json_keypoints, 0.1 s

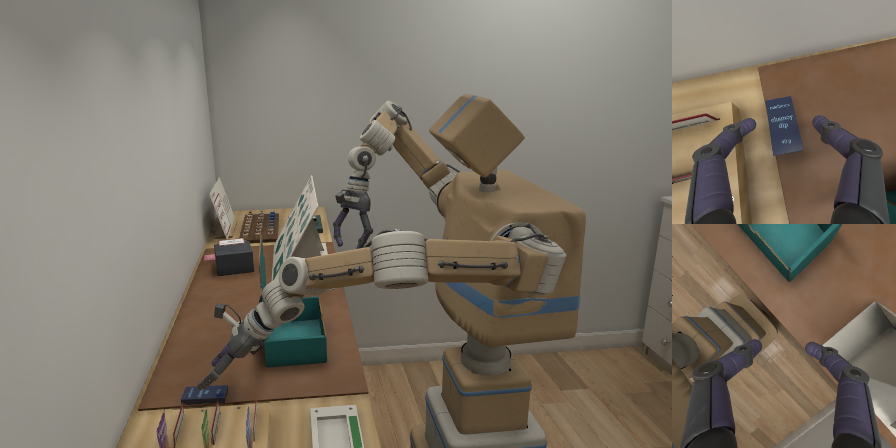R 332 -197 188, 18 19 -97, 71 -70 -1, 50, tips 0 -34 146, 0 33 147. L 673 204 67, 68 -15 -72, -21 -98 0, 66, tips 0 41 146, 0 -41 147. Base. Camera 486 1202 693, -8 -95 -30, -100 9 -3
{"right": {"points": [311.0, -219.3, 304.0, 307.3, -171.9, 188.4, 357.2, -221.2, 187.8], "thumb": [0.0, -34.0, 146.3], "index": [0.0, 32.8, 146.7]}, "left": {"points": [591.5, 222.1, 152.7, 663.9, 162.3, 66.5, 682.3, 246.1, 66.5], "thumb": [0.0, 41.5, 146.0], "index": [0.0, -40.9, 146.7]}, "base": [0.0, 0.0, 0.000]}

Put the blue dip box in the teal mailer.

{"right": {"points": [310.8, -219.4, 304.1, 307.1, -171.8, 188.5, 357.1, -221.2, 187.9], "thumb": [0.0, -33.8, 146.3]}, "left": {"points": [594.8, 220.8, 141.3, 667.7, 163.5, 55.1, 685.0, 242.4, 55.2], "thumb": [0.0, 38.5, 146.0], "index": [0.0, -36.9, 146.7]}}
